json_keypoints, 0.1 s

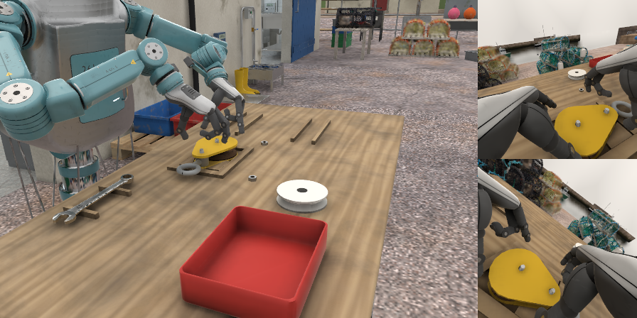R 532 -119 929, 0 12 -99, 100 -2 0, 66, tips 16 -4 119, 16 102 115, 5 53 97. L 533 -10 928, -2 -55 -84, -100 2 0, 65, tips 15 8 124, 15 -101 125, 6 -44 74. Base. Camera 973 -935 1243, -37 85 -37, 92 39 -2
{"right": {"points": [532.0, -134.0, 1047.8, 489.1, -118.2, 928.8, 575.3, -120.3, 928.7], "thumb": [16.2, -3.8, 119.1], "index": [15.8, 101.8, 115.3], "middle": [5.1, 53.1, 97.2]}, "left": {"points": [534.7, 55.7, 1028.3, 490.0, -8.8, 928.0, 575.5, -10.9, 927.6], "thumb": [14.9, 7.8, 124.3], "index": [15.3, -101.4, 125.2], "middle": [6.4, -43.9, 74.0]}, "base": [0.0, 0.0, 0.000]}

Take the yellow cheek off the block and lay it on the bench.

{"right": {"points": [532.1, -134.0, 1047.7, 474.3, -117.8, 928.7, 590.3, -120.7, 928.5], "thumb": [14.2, -35.8, 107.1], "index": [20.8, 129.8, 106.3], "middle": [4.1, 130.1, 108.2]}, "left": {"points": [534.8, 55.7, 1028.2, 490.2, -8.7, 927.8, 575.5, -10.8, 927.5], "thumb": [14.9, 8.0, 124.5], "index": [15.1, -101.7, 124.7], "middle": [6.4, -43.9, 74.1]}}
